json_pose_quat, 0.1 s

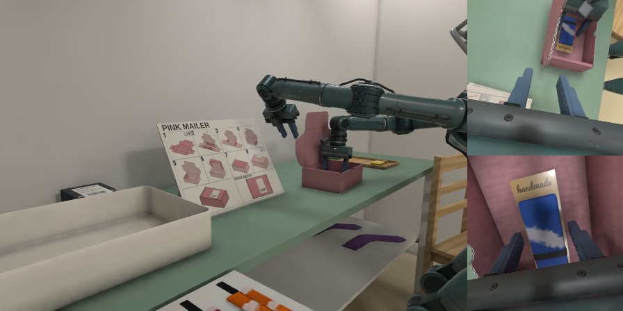R 526 54 33, 0 15 -99, 100 1 0, 66. L 600 278 212, -2 -64 -77, -100 -1 3, 36. Base. Camera 0 1288 331, 64 -75 -17, -76 -65 0
{"right": {"position": [0.526, 0.054, 0.033], "rotation": [0.051, -0.703, -0.708, -0.052], "gripper": 0.066}, "left": {"position": [0.600, 0.278, 0.212], "rotation": [0.249, 0.671, -0.659, 0.231], "gripper": 0.036}, "base": [0.000, 0.000, 0.000]}

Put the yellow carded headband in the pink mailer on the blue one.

{"right": {"position": [0.526, 0.054, 0.069]}, "left": {"rotation": [0.250, 0.672, -0.658, 0.231]}}
